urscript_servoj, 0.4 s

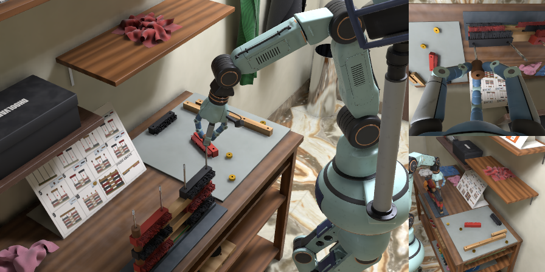R joints -17 5 105 -8 51 -11, 454 116 321, 22 -1 -98, 83 53 18, 21, tips 0 -18 146, 17 10 146, -15 8 146. Torso joints 285. Base. Camera 287 1344 1289, 11 -78 -61, -99 -14 -1
servoj([-0.2944, 0.0822, 1.8399, -0.1350, 0.8907, -0.1993])
rq_move(217)
set_thumb([0.000, -0.018, 0.146])
set_index([0.017, 0.010, 0.146])
set_middle([-0.015, 0.008, 0.146])
set_torso([0.285])
set_base([0.000, 0.000, 0.0000])

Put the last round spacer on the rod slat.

servoj([-0.2940, 0.0887, 1.8487, -0.1370, 0.8754, -0.1964])
rq_move(244)
set_thumb([0.000, -0.015, 0.145])
set_index([0.013, 0.007, 0.144])
set_middle([-0.011, 0.007, 0.145])
